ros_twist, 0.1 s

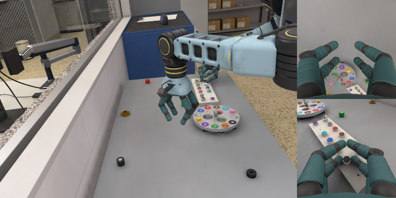R 336 -355 40, 56 73 -39, 79 -61 0, 0, tips 19 -8 131, 19 9 131, -19 16 132, -19 -16 132. L 506 153 145, 0 1 -100, 84 -54 0, 30, tips 18 23 131, 19 -23 131, -19 -22 131, -19 23 131. Base. Camera 540 767 531, 7 -88 -46, -99 -2 -11

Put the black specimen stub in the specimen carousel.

right_twist: {linear: {x: 0.000, y: 0.000, z: 0.000}, angular: {x: 0.00, y: 0.00, z: 0.00}}
right_gripper: {position: 0.000}
right_thumb: {thumb_x: 0.000, thumb_y: -0.021, thumb_z: -0.012}
right_index: {index_x: 0.000, index_y: 0.002, index_z: -0.021}
right_middle: {middle_x: 0.000, middle_y: -0.063, middle_z: -0.016}
right_ring: {ring_x: 0.000, ring_y: 0.073, ring_z: -0.016}
left_twist: {linear: {x: 0.000, y: 0.000, z: 0.000}, angular: {x: 0.00, y: 0.00, z: 0.00}}
left_gripper: {position: 0.030}
left_thumb: {thumb_x: 0.000, thumb_y: 0.000, thumb_z: 0.000}
left_index: {index_x: 0.000, index_y: 0.000, index_z: 0.000}
left_middle: {middle_x: 0.000, middle_y: 0.000, middle_z: 0.000}
left_ring: {ring_x: 0.000, ring_y: 0.000, ring_z: 0.000}
cmd_vel: {linear: {x: 0.000, y: 0.000}, angular: {z: 0.00}}
